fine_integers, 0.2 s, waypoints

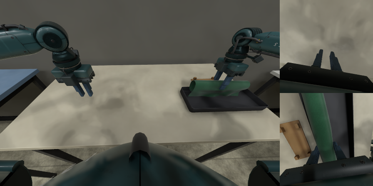R 480 -402 73, -14 -1 -99, -99 -3 14, 43. L 387 226 103, 1 0 -100, 3 -100 0, 24. Base. Head 0 45. Camera 111 0 380, 71 0 -71, 0 -100 0
47955,-40246,7324,21818,-21069,-1509,4335,38722,22568,10284,-31382,-421,-82,2376,0,0,0,14,7852

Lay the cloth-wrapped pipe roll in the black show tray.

47104,-40567,5634,21805,-21070,-1524,3053,38706,22601,10255,-31384,-420,-85,2376,-1,12,1,20,7851
